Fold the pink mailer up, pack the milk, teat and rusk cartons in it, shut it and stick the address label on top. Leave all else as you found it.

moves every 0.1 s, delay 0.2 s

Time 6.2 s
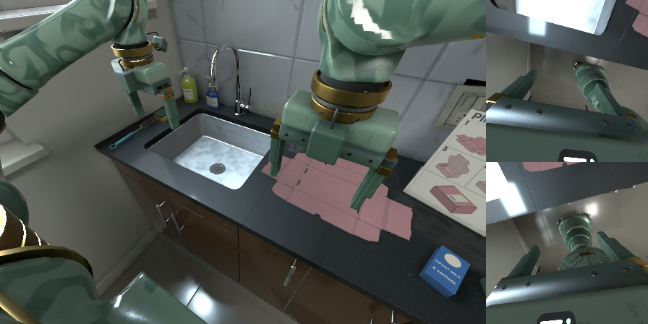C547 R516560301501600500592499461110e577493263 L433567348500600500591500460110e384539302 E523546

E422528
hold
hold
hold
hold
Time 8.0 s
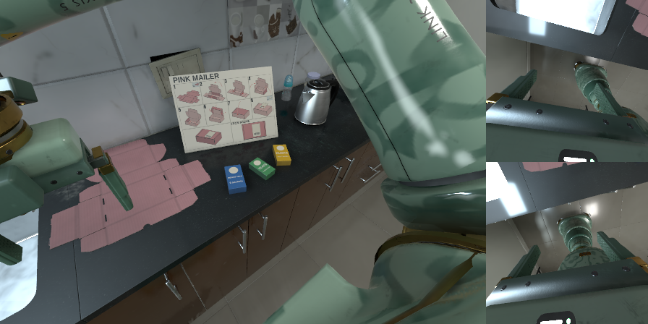C542 R442562275500600501576499565110e504495313 L364569221500600500577500564110e383541156 E459542

hold
hold
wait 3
E503501
E520506
E550516
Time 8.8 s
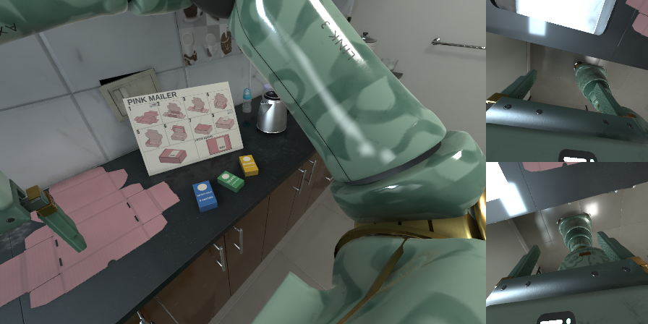C541 R438562269500600501570499572110e496495313 L365569208500600500571500571110e390542146 E454540

E585526
E612535
E625539
E621538
E600531
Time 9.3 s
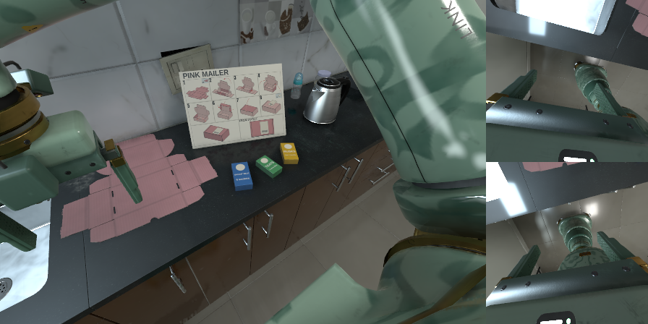C547 R457560290501600501591499542110e527493309 L367567259500600500591500541110e368539192 E475547

E565520
hold
hold
hold
hold
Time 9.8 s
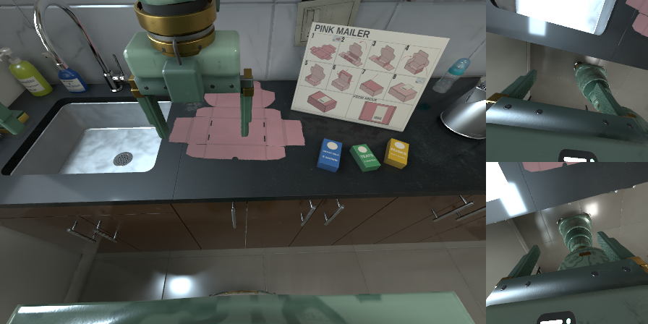C555 R486557303501600501600499501110e557490293 L391564313500600500600500500110e364537251 E500554

hold
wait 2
B503502500
B508505500
B514509499
B520512499
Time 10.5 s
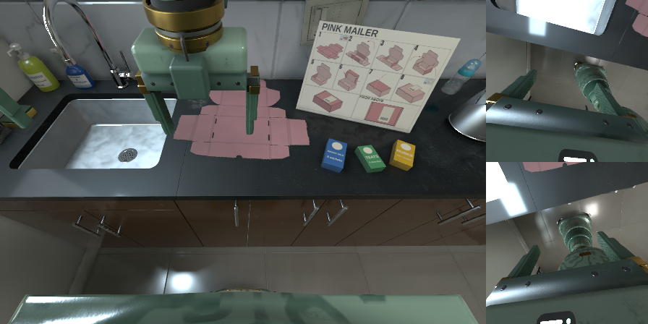C555 R486557304501600501600499500110e557490293 L392564314500600500600500499110e364537253 E500554

B523513499
B522513499
B520512499
R501499498 B516509500
B509506500
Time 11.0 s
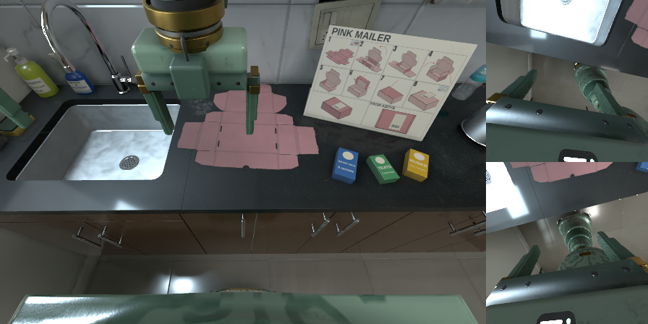C555 R486557303501600501600499500110e558490292 L392564313500600499600500499110e364536252 E500554

hold
R501499497500500501500
hold
hold
R500500501
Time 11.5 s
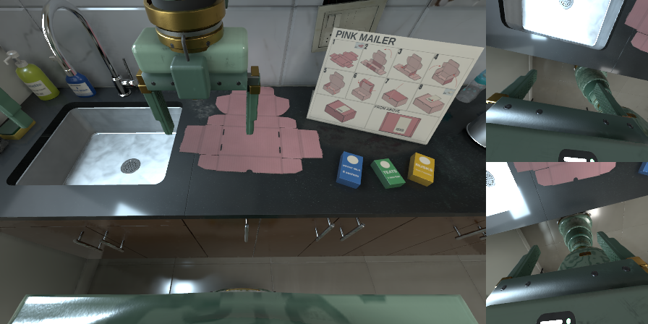C555 R486557304500600501600500500110e558490293 L392564314500600500600500499110e364537253 E500554

hold
hold
hold
hold
R511512514503500500490 L512510514503500500490
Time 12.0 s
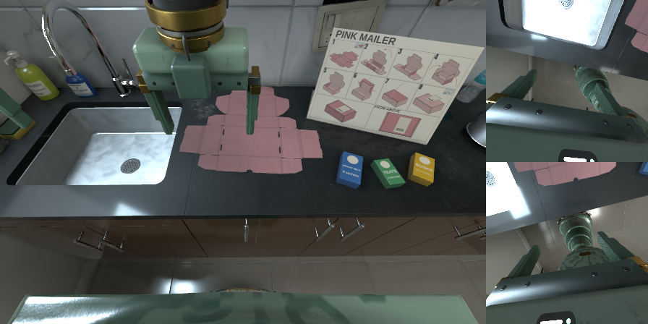C555 R486557304500600500600500500110e558490293 L392564313500600500600500499110e364537252 E500554

R523524529505501500479 L524521528505500500479
R531530538506501500500 L532527537506501500500
R532531541507501500488 L534528540507501500488
R532532540508501500500 L533529540508501500500
R532532539508501500488 L533529539509501499488
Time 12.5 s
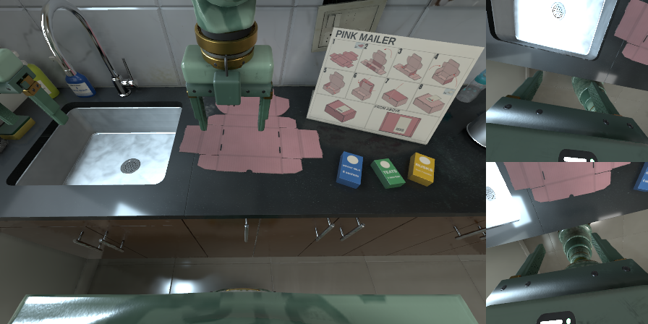C555 R498569319500600509600500499077e567498297 L404575327500600507600500498077e369542263 E500554

R532532540508501499500 L534529539509501499500
R532532541508501499489 L534529540509501500489
R532532541508501500500 L534529540509501500500
R532532540508501500488 L534529540509500500488
R532532540508501500500 L534529539508500500500
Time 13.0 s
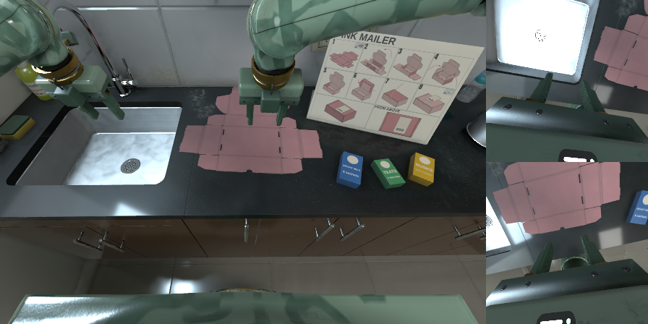C555 R515586341501597522600499498054e579511302 L422591349501598522600500496054e380554279 E500554

R533532541508501500489 L534529539508501499489e534527522
R533532541508501500500 L534529540509501499500
R533532541508501500488 L533529540509501500488
R532532541508501500500 L533528539509501500500
R533531541508501499490 L534529538509501500490
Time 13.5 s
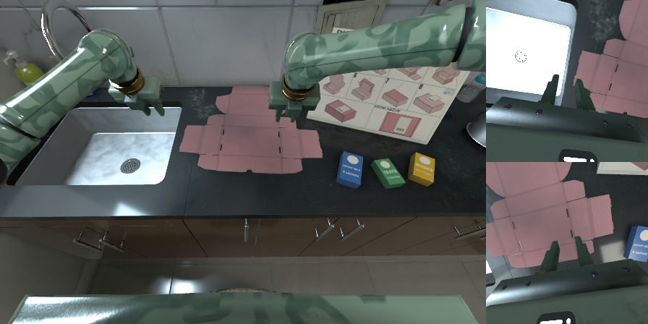C555 R532604363502594535600500496019e587527303 L440607370502594534600500495019e399567291 E500554

R533531541508501499500 L534529539509501500500
R532530540508501500492e497526501 L533527539509500500492
R527527535508501500500 L529523533508500500500
R522520527507501500500 L523518526507501500500
R512510515 L512510514
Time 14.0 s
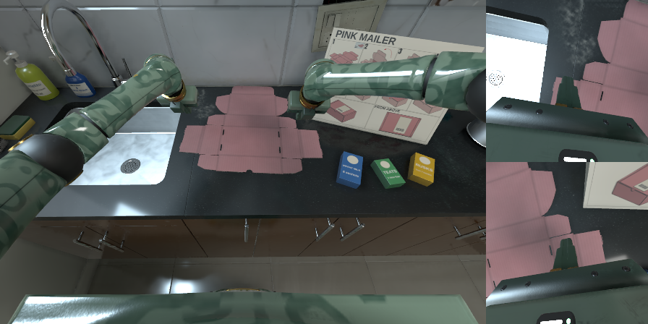C555 R547619383503589546600500495000e587540304 L456621389503589546600500494000e418571298 E500554

R504502505 L504502505
L500499500
R499499500
hold
R500501500 L501502500
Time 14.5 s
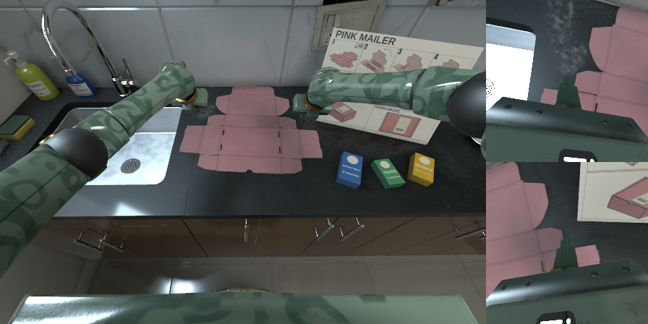C555 R552623389503587550600500494000e586546305 L460625394503587550600500493000e428571301 E500554

R501512500 L504514498
R502524501 L507526496500499500500
R502524501500499500500 L506527496
R501517500 L503520497
R500511499 L501513498
